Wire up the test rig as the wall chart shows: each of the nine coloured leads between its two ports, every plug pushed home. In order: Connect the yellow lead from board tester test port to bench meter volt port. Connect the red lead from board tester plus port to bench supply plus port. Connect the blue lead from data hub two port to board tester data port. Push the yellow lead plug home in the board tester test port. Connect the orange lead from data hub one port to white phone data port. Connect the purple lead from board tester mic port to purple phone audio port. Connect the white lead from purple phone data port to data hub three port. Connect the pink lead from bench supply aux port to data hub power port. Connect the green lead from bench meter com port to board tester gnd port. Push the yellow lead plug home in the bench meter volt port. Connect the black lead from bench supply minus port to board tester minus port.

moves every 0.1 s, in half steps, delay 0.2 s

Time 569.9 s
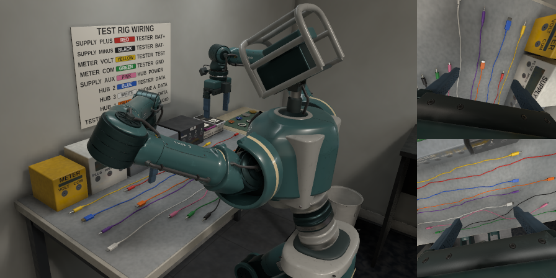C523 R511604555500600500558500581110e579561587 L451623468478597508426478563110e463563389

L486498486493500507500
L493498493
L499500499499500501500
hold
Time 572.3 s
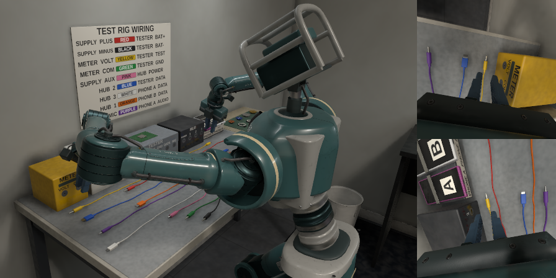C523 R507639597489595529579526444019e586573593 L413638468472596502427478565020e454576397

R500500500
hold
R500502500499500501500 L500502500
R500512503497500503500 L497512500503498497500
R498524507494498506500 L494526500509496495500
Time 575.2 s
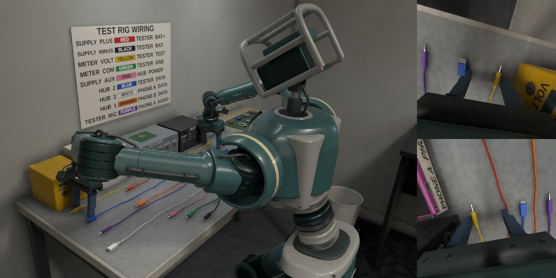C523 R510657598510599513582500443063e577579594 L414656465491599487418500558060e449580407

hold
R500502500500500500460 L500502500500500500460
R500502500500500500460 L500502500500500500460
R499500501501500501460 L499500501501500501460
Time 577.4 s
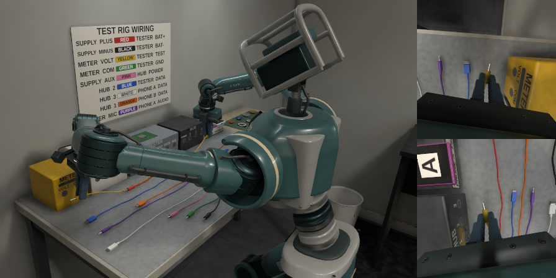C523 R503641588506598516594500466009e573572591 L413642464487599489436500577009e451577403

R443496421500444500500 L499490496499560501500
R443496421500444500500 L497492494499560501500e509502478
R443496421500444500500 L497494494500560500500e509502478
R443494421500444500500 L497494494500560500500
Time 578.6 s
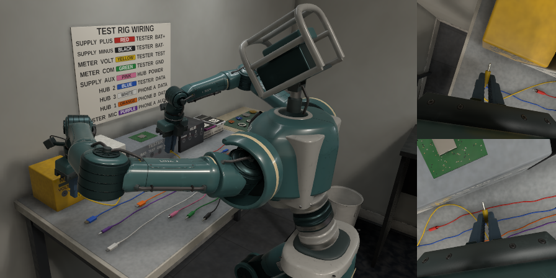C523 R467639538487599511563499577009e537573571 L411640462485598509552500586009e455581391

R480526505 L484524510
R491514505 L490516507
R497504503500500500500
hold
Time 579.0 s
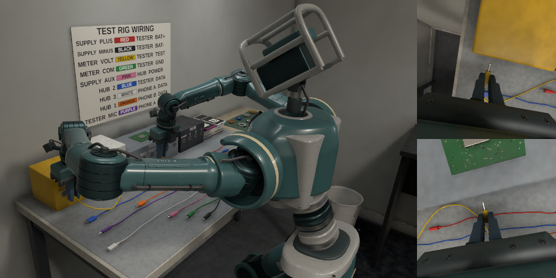C523 R462645537485598510559500581009e534577569 L408644464486599510559500581009e454583394

hold
R494502506 L494500503
R489502508 L489500508e497490511
R487502510 L487502510
R489500508500498500500 L490500507
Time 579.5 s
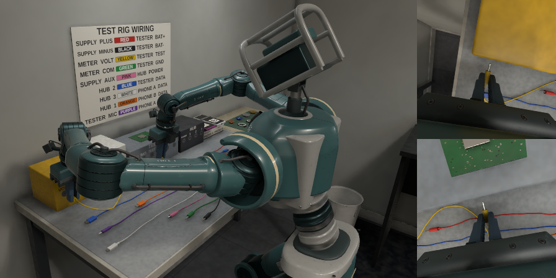C523 R461645538486598510558500581009e533577569 L407644464486598510558500581009e453582395

R487498510 L489500508
R486498511 L486500511
R489498508 L489500508
L491500505
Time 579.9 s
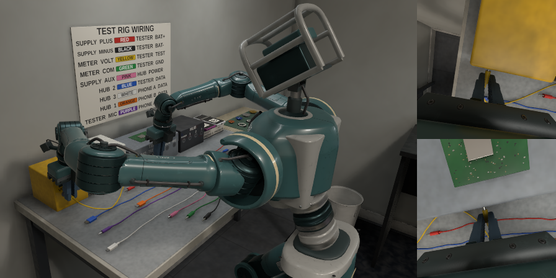C523 R459645540486599510557500582009e532578568 L405644466487599510559500581009e452581398

hold
hold
R490498507 L491500505
R484498510 L486500511
R480498514 L480500514
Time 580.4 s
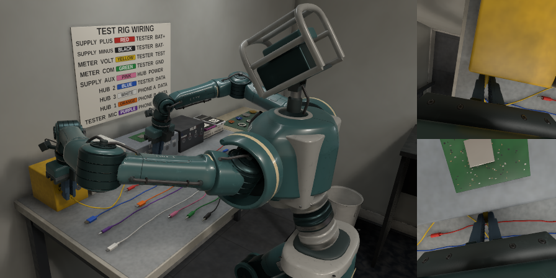C523 R458645540486599510558500582009e532579568 L404644467487599510558500581009e451581399

R476498515 L477500517
R478498515
R484498510
R491498505 L493500504
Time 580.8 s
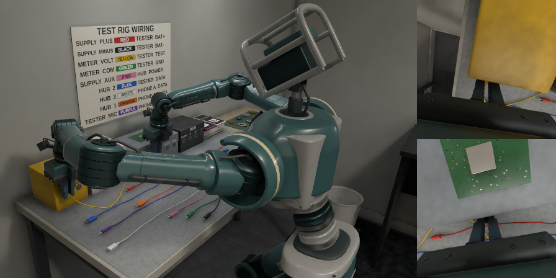C523 R456645541488599510558499582009e531580567 L403644468488599509558500581009e451581402

R500498500 L500500500
R501498499 L501500499
hold
R500498500
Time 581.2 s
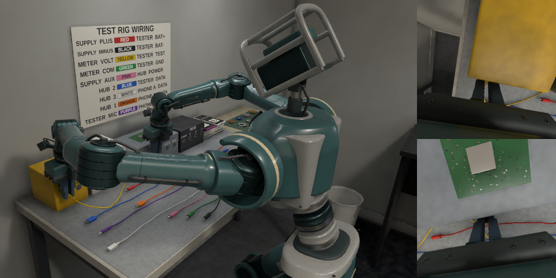C523 R456645541486599510558500582009e532579568 L403645468487599510558500581009e451581400

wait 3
L501498499
L503498497
hold
hold
R501498499500500500510 L503498497500500500510
R501498499500500500509 L503498497500500500509
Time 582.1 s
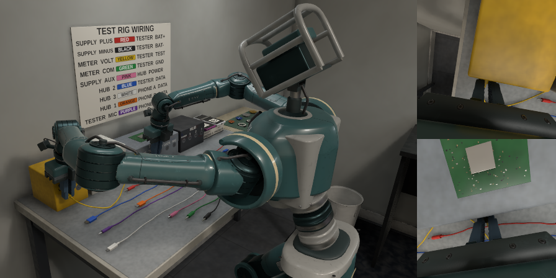C523 R456645541486599510558500582009e532579568 L403645468486598510558500581009e451581400

hold
hold
R501492499 L500496500
R504478496 L503486497
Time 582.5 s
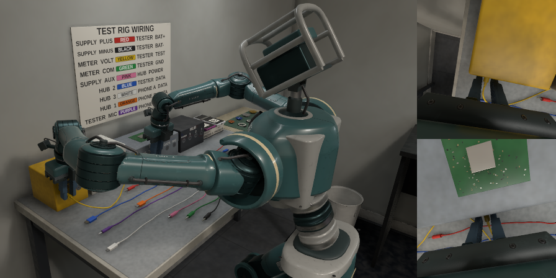C523 R457645541486599510558500582018e532579568 L403644467486598511558500581018e451581399

R517466506500506500503 L507474496500498500500
R536458523500514500500 L514460497500496500500
R554464548500526500500 L521460507500486500503
R568482573500536500500e566476551 L531474520499470499500
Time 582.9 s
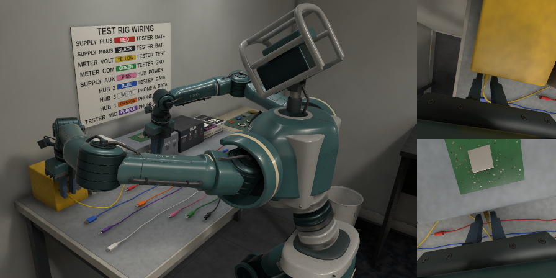C523 R459639542486598511560500580021e535575570 L404640467486598510558500582018e452580398

R576498591500542500500e575484555 L535488530499460499500
R580502595499544499500e580494554 L536498535500454500500
R579502593499544499500e581496547 L539500535500452500500
R579500593500544500500 L539500535500454497500e495478535
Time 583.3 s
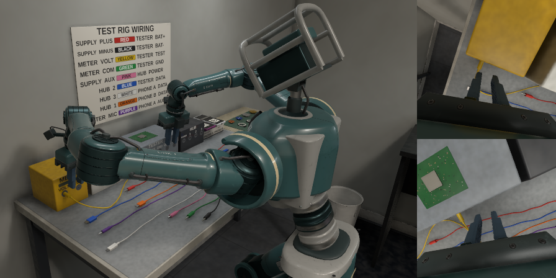C523 R474636558489598514580500561021e551571582 L411635472484598506537500593021e452577401

R579500593500544500500 L538500536500454497500e496476537
R580502592499544499500 L538502536500452500500
R579502591499544499500 L538502536500452500500
R577500592501544499500 L538500536501454499500
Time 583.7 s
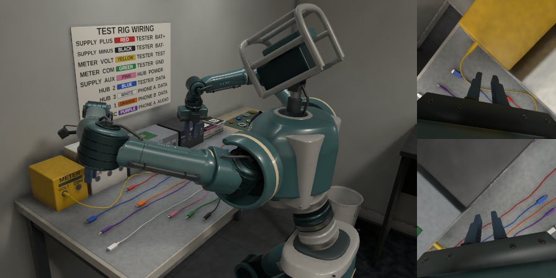C523 R494636581495599516596501527021e569572590 L420635480483598499498500600021e451572409

R579500593501544499500 L540500536501454499500
R580500592500544500500e571508510 L540500536500454500500
R580500592500544500500 L540500536500452500500
R577500592500544500500 L539500535501452499500
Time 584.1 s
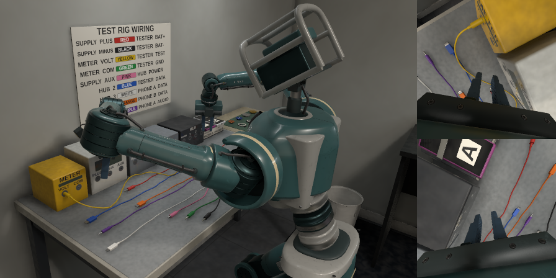C523 R509636599500598517600500498021e586574594 L427636487484598495468500595021e450569419

R577502592499544499500 L538502536501454499500
R579502591499544499500 L538502536499454499500e506484550
R576504588501544499500 L538506533499456499500
R571508582501540499500 L535514530500460500500
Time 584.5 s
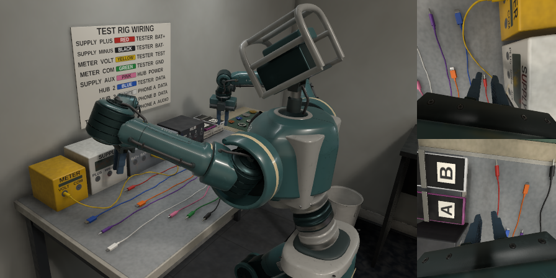C523 R526636619506599516594500465021e598578594 L436636495486599489437500578021e451566429

R554516562500530500500 L525522523500470500500
R528526532500516500500 L511524512500486500500
R507524510 L501518501
R499512501
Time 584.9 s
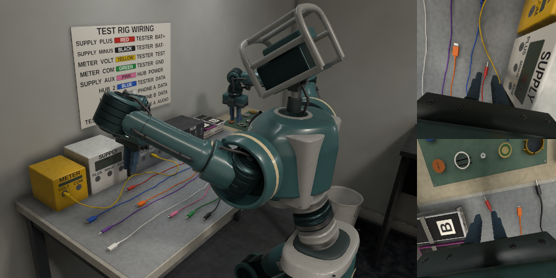C523 R539639635510599513582500442021e602582595 L442639501490598485419500559021e451567436

hold
hold
hold
hold
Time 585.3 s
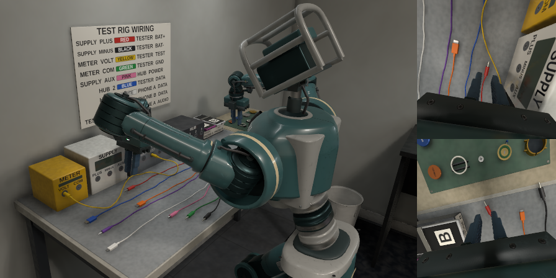C523 R540641635510599514581500442021e602582595 L442641501490598486419500559021e451567436

L499500501
hold
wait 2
R501512499500492500500 L507500513501500499495
R501526496500482500500 L515502524
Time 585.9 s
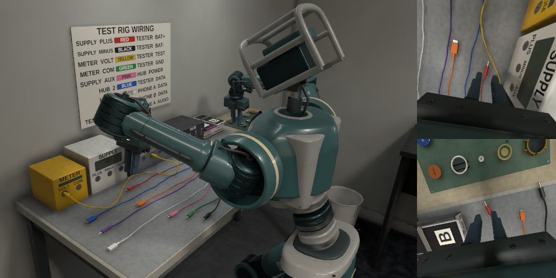C523 R540642635510599514582500442021e602582595 L442641501490598486419500559021e451567436

R504542496500474500500 L516510529
R504548496501472501500 L514520523
R503546497500478500500e510508499 L506534506
R500538497500488500500 L495542489
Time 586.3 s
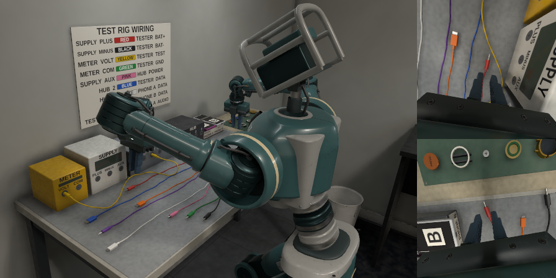C523 R540649634507598516590500456021e605585595 L445643506490599486419500559016e451568441

R499532499500494500500 L489542480
R500526500 L490538481
R500514500 L488530484
R500506500 L486522486
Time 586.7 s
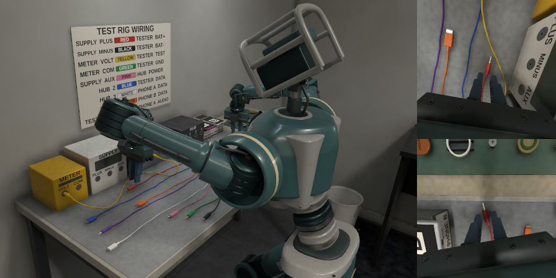C523 R540656634507599516593500462021e604586595 L443652503490599486419500559016e450572440

L492518491e499504499
L499518499e501500504
L500512503e500502506
hold
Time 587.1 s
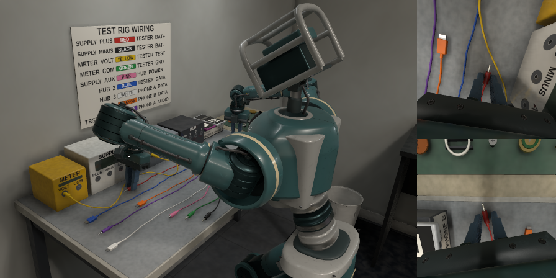C523 R540656634507598516593500462021e604587595 L442656501490599486419500559016e449574439

hold
hold
R500504500500502500479 L499502501500500500484
R500502500
L499500501
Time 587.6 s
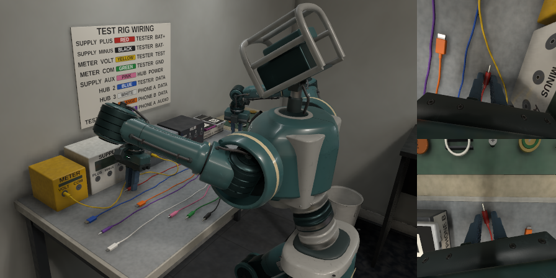C523 R540656634507598516593500462021e604586595 L442656501490599486419500559016e449574439

hold
hold
R499498501 L501500501
R499488501 L508498511
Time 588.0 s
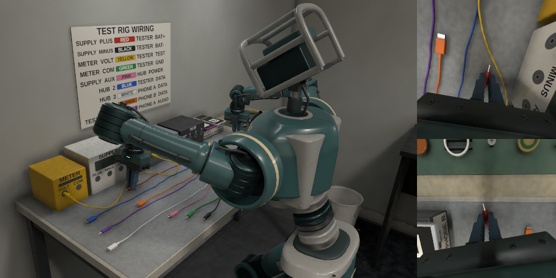C523 R541656634507598516592500462009e604586595 L441656501490599486419500559009e449574439

R500472500 L515494522
R501450499 L522486529
R500436500 L523474530
R500444500 L515452519
